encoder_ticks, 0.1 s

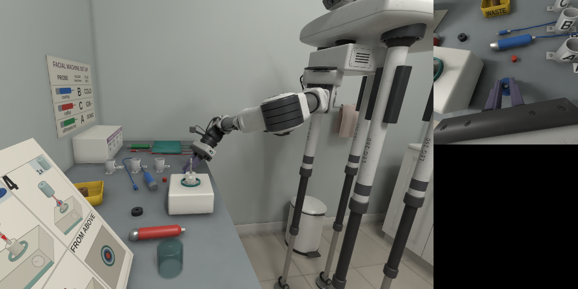R joints -45 87 111 128 146 89 -111, 721 -61 49, 63 23 -74, 35 -94 1, 17. Torso joints 665. Base. Camera 791 715 367, -22 -94 -26, -98 21 5
1533,3033,3306,3500,3709,3062,788,17,665,0,0,2048

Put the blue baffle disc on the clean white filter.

1475,3083,3260,3538,3656,3047,821,0,666,0,0,2048
